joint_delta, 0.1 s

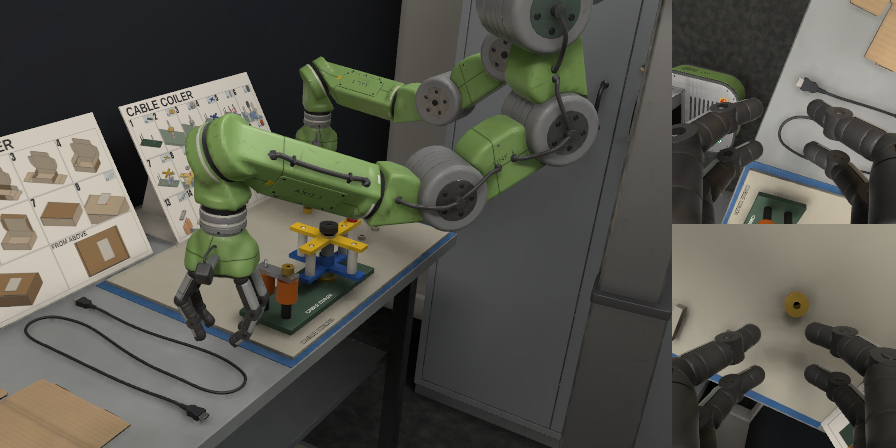R joints 12 31 5 57 142 114 106, 592 -302 61, -1 0 -100, 90 43 -1, 32, tips 18 -24 146, 18 23 147, -18 24 147, -18 -24 146. L joints 41 -19 65 62 127 140 -82, 382 454 157, 1 -1 -100, 97 22 0, 32, tips 19 24 147, 18 -23 146, -18 -24 147, -18 24 146. Torso joints 830. Base. Camera -95 1259 737, 34 -85 -41, -91 -40 7

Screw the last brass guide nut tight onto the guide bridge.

R482505495493510484506501t500501500i500500500m500500500r500500500 L500499501501500500500501t500500500i500500500m500500500r500500500 B500500500
